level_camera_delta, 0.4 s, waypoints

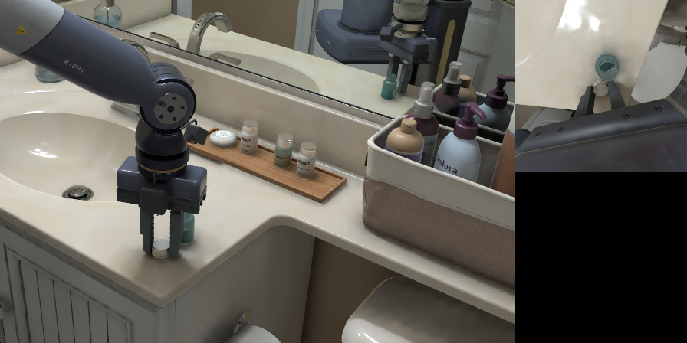R -94 561 755, -1 100 -1, 99 1 -17, 27. Camera 578, 4 50 87, 100 -7 0

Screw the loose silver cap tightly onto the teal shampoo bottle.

R501463501500500500473
